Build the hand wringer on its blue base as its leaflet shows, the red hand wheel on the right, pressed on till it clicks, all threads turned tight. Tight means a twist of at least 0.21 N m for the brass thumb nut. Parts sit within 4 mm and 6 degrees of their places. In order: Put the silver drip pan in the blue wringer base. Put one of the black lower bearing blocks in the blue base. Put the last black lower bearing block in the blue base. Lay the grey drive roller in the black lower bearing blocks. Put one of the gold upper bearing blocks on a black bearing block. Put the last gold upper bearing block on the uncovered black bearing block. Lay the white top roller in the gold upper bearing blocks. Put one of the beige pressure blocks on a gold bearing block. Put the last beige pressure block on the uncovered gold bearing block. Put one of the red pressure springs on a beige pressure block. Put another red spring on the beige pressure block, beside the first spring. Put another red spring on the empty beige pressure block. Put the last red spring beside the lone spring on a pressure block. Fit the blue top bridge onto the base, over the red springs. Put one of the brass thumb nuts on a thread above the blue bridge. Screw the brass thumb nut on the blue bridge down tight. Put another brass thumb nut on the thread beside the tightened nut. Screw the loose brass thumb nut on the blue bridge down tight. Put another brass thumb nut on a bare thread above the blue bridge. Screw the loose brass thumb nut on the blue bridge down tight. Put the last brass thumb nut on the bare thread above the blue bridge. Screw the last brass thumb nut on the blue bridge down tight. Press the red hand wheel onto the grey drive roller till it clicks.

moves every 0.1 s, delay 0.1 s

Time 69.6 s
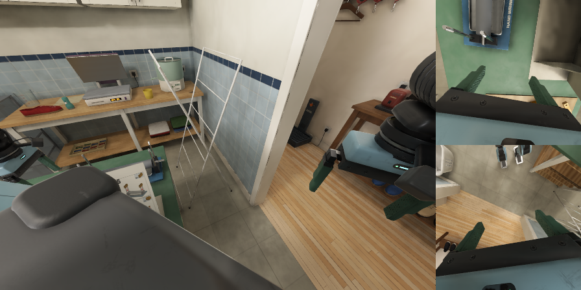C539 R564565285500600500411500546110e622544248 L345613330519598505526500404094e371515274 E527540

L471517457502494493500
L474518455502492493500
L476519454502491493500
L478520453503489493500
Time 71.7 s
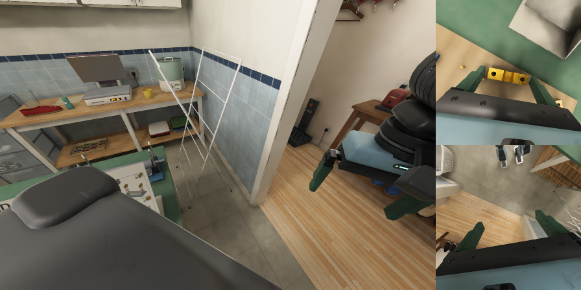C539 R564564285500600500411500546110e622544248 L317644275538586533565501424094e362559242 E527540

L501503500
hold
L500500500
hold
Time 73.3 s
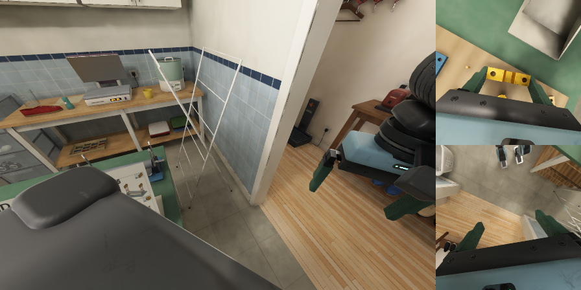C539 R564565285500600500411500546110e622544248 L317635275538587533565501424082e363554237 E527540

hold
hold
L501490505
L503482512500501500500
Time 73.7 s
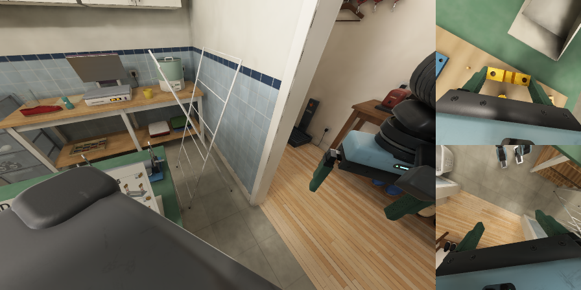C539 R564564285500600500411500546110e623544248 L317635275538586533565501424082e363553236 E527540

L508475523500502500500
L512473534501503500500
L515474542501503500500
L516475545500503500500
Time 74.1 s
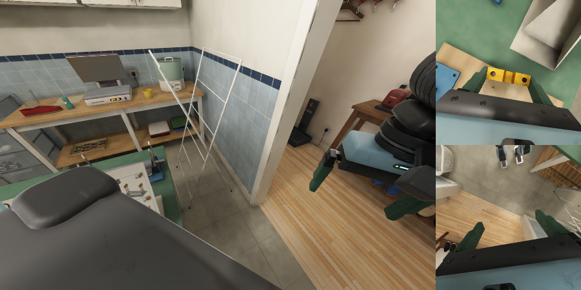C539 R564564285500600500411500546110e622544248 L321625287539587532562501421082e362545238 E527540

L517477546500503500500
L516478546500503500500
L517479546
L518479546501502499500
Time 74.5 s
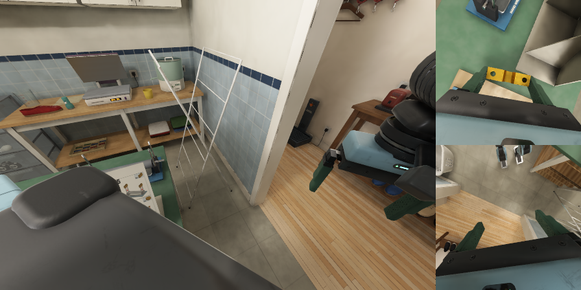C539 R564564285500600500411500546110e623544248 L330615309540587529558500419082e362535248 E527540

L520479545501503500500
L522480544500504500500
L525481543500503500500
L528481542501503500500
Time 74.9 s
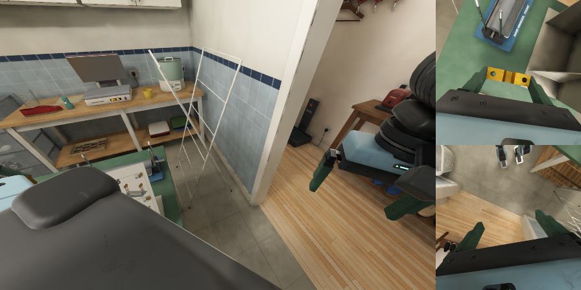C539 R564564285500600500411500546110e622544248 L338608326542587527555500416082e363532255 E527540

L531481540501503500500
L533482538500503499500
L536483536500503500500
L538484534500503500500
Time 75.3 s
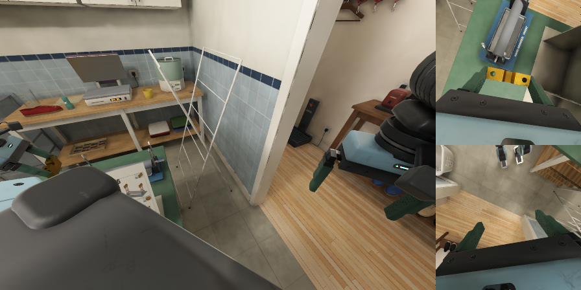C539 R564564285500600500411500546110e622544248 L351601343543587525551500414082e364529263 E527540

L540484532501503500500
L542484530501503499500
L543485527500503499500e502503514
L545487526500503500500
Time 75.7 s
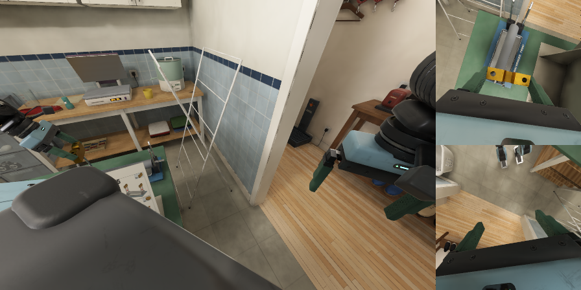C539 R564564285500600500411500546110e622544248 L372594358544587523546500411082e366528272 E527540

L546487525501503500500
L547489524500503500500
L547490523500503500500
L548493523500503500500
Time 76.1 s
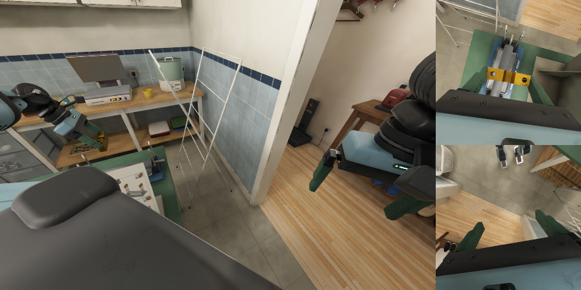C539 R564565285500600500411500546110e622544248 L389590367545587521543500410082e367530277 E527540

L548497523501503499500
L547503523501504499500
L541513520500504500500
L532521515500504500500
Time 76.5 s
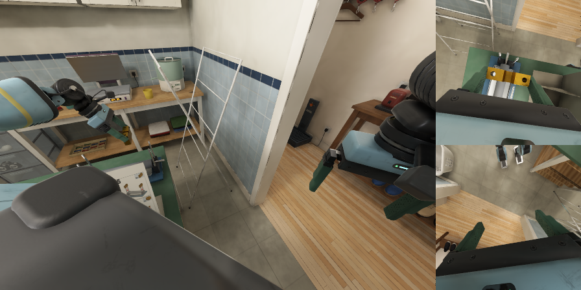C539 R564565285500600500411500546110e622544248 L409591376546587519538500408082e370538288 E527540

L519521509
L508515503
L501507500500501500500
L500502499
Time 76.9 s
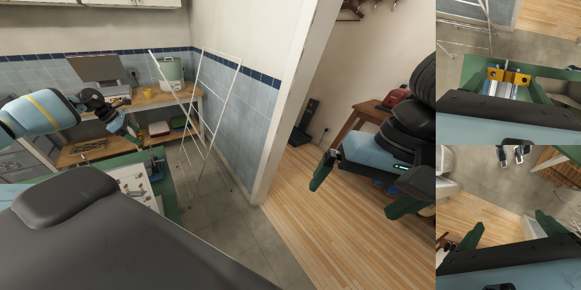C539 R564564285500600500411500546110e623544248 L416600380546587517535500406082e373546295 E527540

hold
hold
L500498499
hold
hold
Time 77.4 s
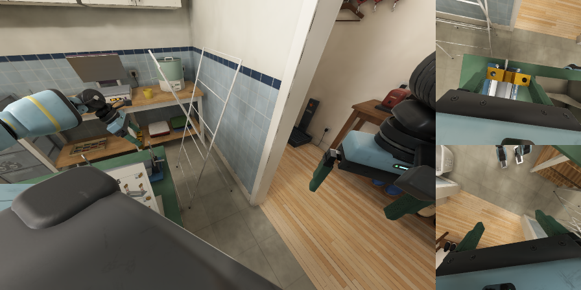C539 R564565285500600500411500546110e623544248 L416600380546587517535500406082e373546295 E527540

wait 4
L506501502
L512503504501499499500
L514503504
L510501503
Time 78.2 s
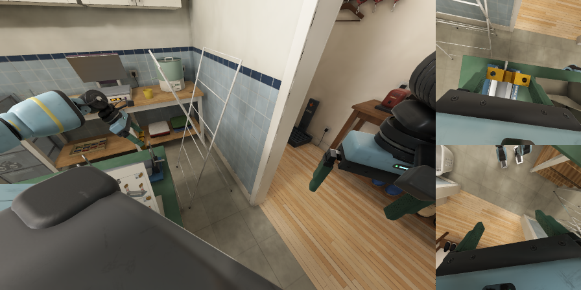C539 R564565285500600500411500546110e623544248 L420601381547587518536500407082e374548297 E527540

L506503502
L502506500
L499507500
L499506499
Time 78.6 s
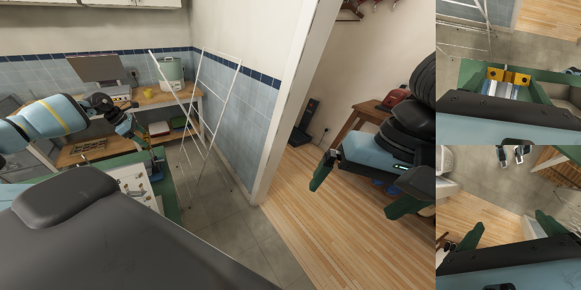C539 R564565285500600500411500546110e622544248 L422603382547586518536500407082e374550298 E527540

L500506499
L500507499
L500507500
L500506500
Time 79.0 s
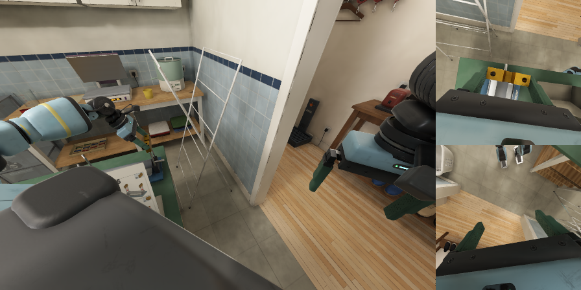C539 R564565285500600500411500546110e622544248 L422607382547586518536500407082e374550298 E527540

hold
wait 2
L500501499
hold
L500502499
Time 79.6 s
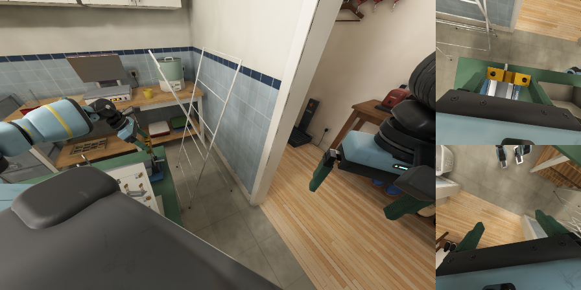C539 R564565285500600500411500546110e622544248 L422608382547586518536500407082e374551298 E527540

L500502500
hold
L501501500
L501501499
hold
L501501498
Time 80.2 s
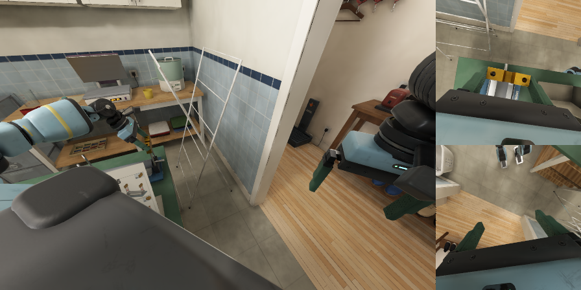C539 R564565285500600500411500546110e622544248 L422608382547586518536500407082e374551298 E527540

L500501498
L499501499
L498501500
hold
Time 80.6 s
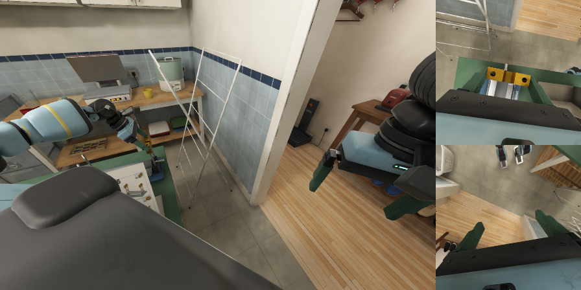C539 R564565285500600500411500546110e622544248 L422608382547586518536500407082e374551298 E527540

L498501501
L498501502
L498501503
L499501503
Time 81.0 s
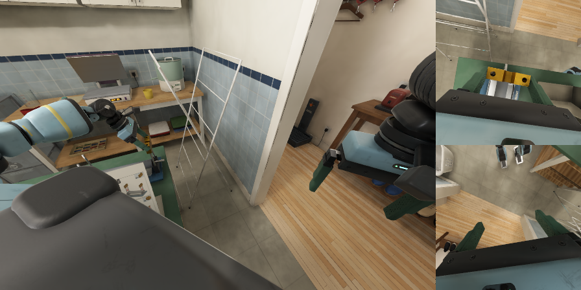C539 R564565285500600500411500546110e622544248 L421608382547586518536500407082e374551298 E527540

hold
L498497501
L498498501
L499500500
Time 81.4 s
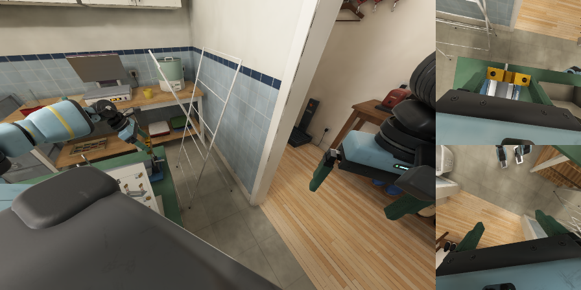C539 R564564285500600500411500546110e622544248 L422609382547586517536499407082e375552299 E527540

L499502500
L499502500
L499501500
L499502500
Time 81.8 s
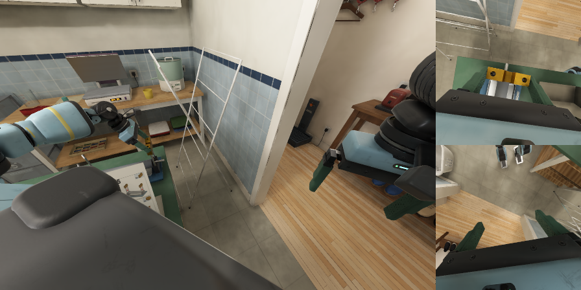C539 R564564285500600500411500546110e622544248 L422611382547586518536500407082e375552298 E527540

L500502500500499500500
L500502500
L500502500
L499503500501500500500
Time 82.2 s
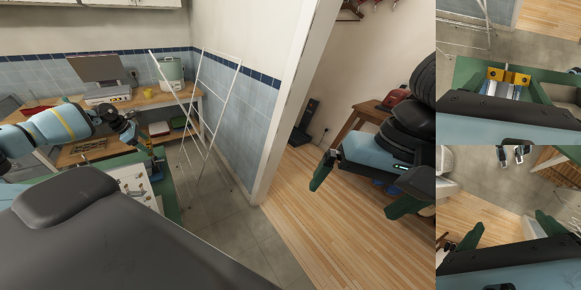C539 R564565285500600500411500546110e622544248 L422612382547586518536500407082e375552298 E527540

L499503500
L500502500
L500502500
L500503500
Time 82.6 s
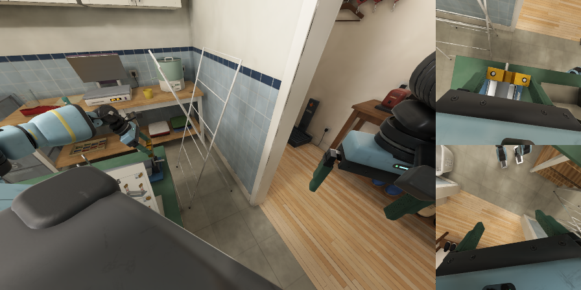C539 R564565285500600500411500546110e622544248 L422615382547586518536500407082e375553299 E527540

L500503500501500501500
L499502500
L499502500
L499502500
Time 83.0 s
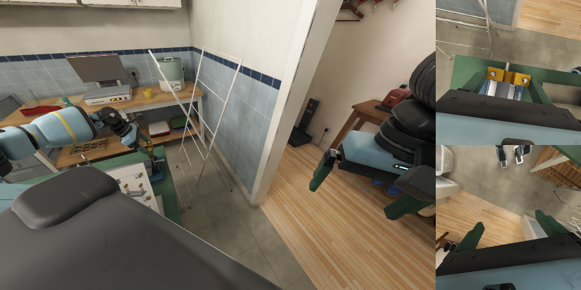C539 R564565285500600500411500546110e622544248 L422616382546587519536501407082e375553299 E527540

L499503500
L500503500
L500503500
L500502500
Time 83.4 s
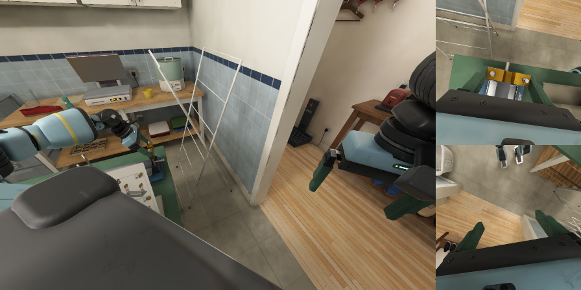C539 R564565285500600500411500546110e622544248 L422618382546587519536501407082e375554299 E527540

L499502500
L499502500
L499503500501499501500
L500503500
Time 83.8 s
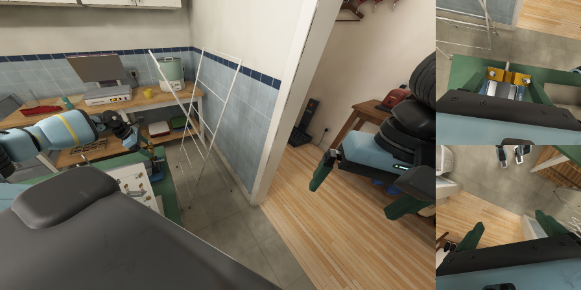C539 R564565285500600500411500546110e622544248 L422620382546587519536501407082e375554299 E527540

L499502500
L499502500500500500500
L500502500
L500501500
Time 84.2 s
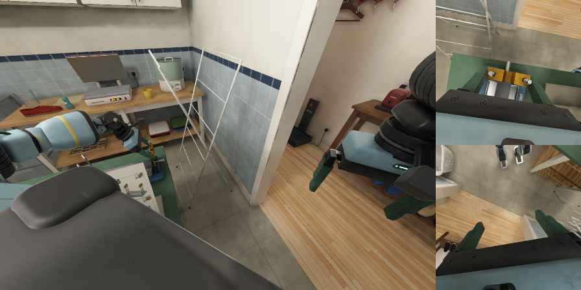C539 R564565285500600500411500546110e622544248 L422622382546587520537502407082e375555299 E527540

L500501500
L500502500501500500500
L500502499
L499502500
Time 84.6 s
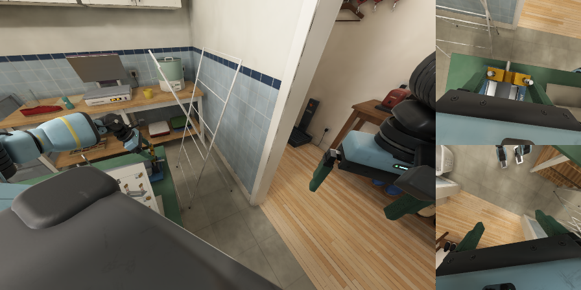C539 R564565285500600500411500546110e622544248 L422623382545587520537502407082e375555299 E527540

L499502500
L500503500
L500503500
L500503500
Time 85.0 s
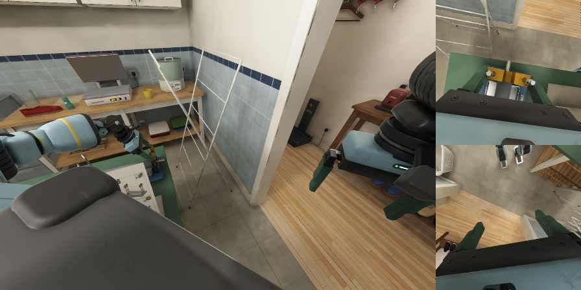C539 R564565285500600500411500546110e622544248 L422625382545587520537502407082e375555299 E527540

L499502500501500501500
L499502500
L499502500
L499503500
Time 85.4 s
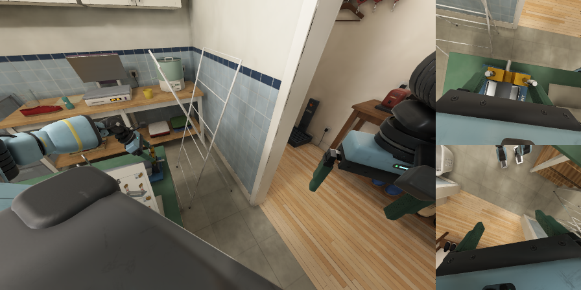C539 R564565285500600500411500546110e622544248 L422626382545587520537503407082e376556300 E527540

L500504500500500501500
hold
L500499499499500500500
L500499499
